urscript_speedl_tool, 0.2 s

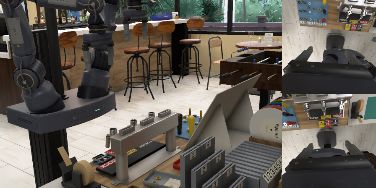R -168 214 1296, 0 100 0, -64 0 -77, 110. L -27 138 1527, 0 100 0, -64 0 -77, 110. Base. Camera 579, -1 25 97, 100 4 0

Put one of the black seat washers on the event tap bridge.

speedl(in_tool([0.000, 0.005, 0.000, 0.00, 0.00, 0.00]), a=5) # right
rq_move(0) # right
speedl(in_tool([0.000, 0.005, -0.001, 0.00, 0.00, 0.00]), a=5) # left
rq_move(0) # left
set_base([0.128, -0.084, 0.00])
